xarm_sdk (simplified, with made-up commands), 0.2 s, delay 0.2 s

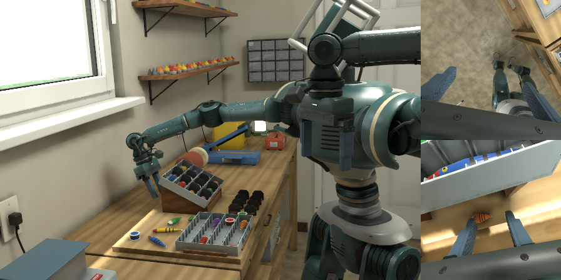R 446 -532 76, -27 25 -93, 68 73 0, 48. L 314 274 375, 0 0 -100, 0 -100 0, 110. Base. Camera 831 946 603, -37 -90 -22, -92 39 -5
right.set_servo_cartesian([445.7, -531.9, 76.3, -180.0, -21.5, 136.9])
right.set_gripper_position(370)
left.set_servo_cartesian([313.7, 274.2, 375.2, 179.9, 0.0, 0.0])
left.set_gripper_position(850)
base.move(0.0, 0.0, 0.0)

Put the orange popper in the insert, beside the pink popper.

right.set_servo_cartesian([427.1, -548.4, 64.0, -179.9, -21.6, 136.9])
left.set_servo_cartesian([313.8, 273.9, 375.4, 180.0, 0.0, 0.0])
base.move(0.1, 0.0, 0.0)
